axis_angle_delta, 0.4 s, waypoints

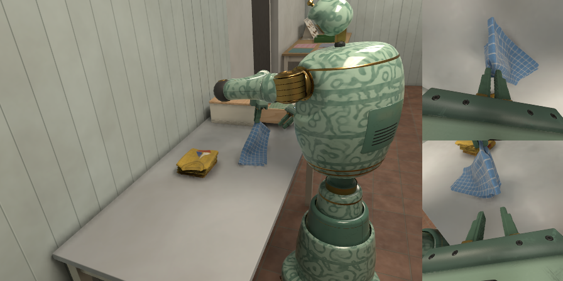R 438 -52 871, 10 82 -57, 99 -12 0, 31. L 461 98 935, 4 17 -98, -97 25 0, 9. Base. Camera -762 970 1558, 81 -40 -43, -48 -87 -9

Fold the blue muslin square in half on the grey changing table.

right position: 0.0 0.0 0.0
left position: 0.0 0.0 0.0; rotation: -0.60 0.01 -0.80 0.2; gripper: 0.5
base: 0.0 0.0 0.0
